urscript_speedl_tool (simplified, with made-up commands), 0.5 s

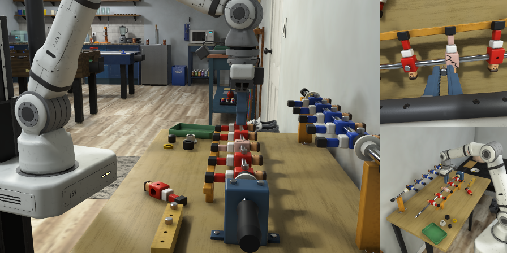R 113 188 875, 1 100 1, 12 -1 99, 11. Camera 331, 0 23 97, 100 0 0

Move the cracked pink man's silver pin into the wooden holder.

speedl(in_tool([0.069, -0.215, 0.002, 0.00, 0.00, 0.00]), a=5)
rq_move(255)
